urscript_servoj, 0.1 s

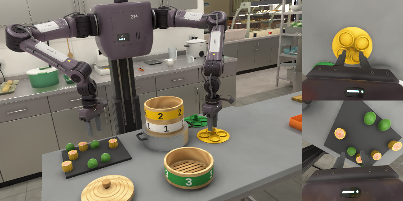R joints 86 66 -125 121 -56 -20 -80, 319 -272 104, 0 0 -100, 64 -77 0, 48. L joints 82 40 -123 84 -51 -2 -16, 475 257 52, 0 0 -100, 50 -87 0, 40. Torso joints 880. Base. Camera 1375 -390 584, -88 34 -33, 38 92 -8
servoj([1.5019, 1.1495, -2.1771, 2.1075, -0.9847, -0.3483, -1.4024]) # right
rq_move(144) # right
servoj([1.4318, 0.7055, -2.1509, 1.4650, -0.8919, -0.0413, -0.2734]) # left
rq_move(162) # left
set_torso([0.880])
set_base([0.000, 0.000, 0.0000])

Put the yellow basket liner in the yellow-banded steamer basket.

servoj([1.3992, 0.6870, -2.1529, 1.4292, -0.8662, -0.0446, -0.2838]) # left
set_base([0.000, 0.000, 0.0001])
